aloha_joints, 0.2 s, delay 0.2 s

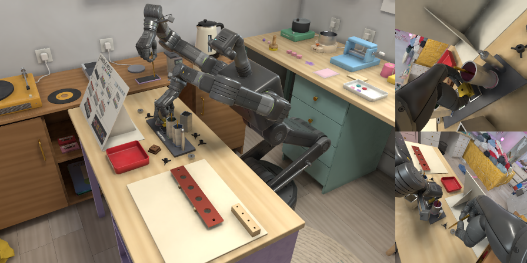R joints 146 54 -74 93 -66 94 -162, 494 -233 267, -8 11 -99, 82 58 0, 0, tips 18 36 106, 20 52 108, 6 44 67, -10 42 59, -21 41 54. L joints 143 6 -99 101 83 -91 89, 521 -45 68, 0 22 -97, -100 0 0, 28, tips 14 -26 124, 24 -69 125, 6 -69 125, -10 -43 56, -22 -42 51. Torso joints 69. Base. Camera 1010 1127 878, -40 -72 -57, -88 48 0
[2.502, 0.110, -1.727, 1.766, 1.450, -1.596, 1.547, 0.29, 0.014, -0.026, 0.124, 0.024, -0.069, 0.125, 0.006, -0.069, 0.125, -0.010, -0.043, 0.056, -0.022, -0.042, 0.051, 2.552, 0.945, -1.290, 1.623, -1.150, 1.637, -2.825, 0.00, 0.018, 0.036, 0.106, 0.020, 0.052, 0.108, 0.006, 0.044, 0.067, -0.010, 0.042, 0.059, -0.021, 0.041, 0.054, 0.069, 0.000, 0.000, 0.000]

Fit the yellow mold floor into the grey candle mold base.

[2.467, 0.104, -1.758, 1.791, 1.411, -1.574, 1.588, 0.14, 0.016, -0.045, 0.119, 0.023, -0.059, 0.123, 0.005, -0.060, 0.121, -0.010, -0.043, 0.056, -0.022, -0.042, 0.051, 2.551, 0.946, -1.290, 1.624, -1.150, 1.636, -2.825, 0.00, 0.018, 0.039, 0.105, 0.020, 0.049, 0.106, 0.006, 0.044, 0.067, -0.010, 0.041, 0.060, -0.021, 0.040, 0.054, 0.069, 0.000, 0.000, 0.000]
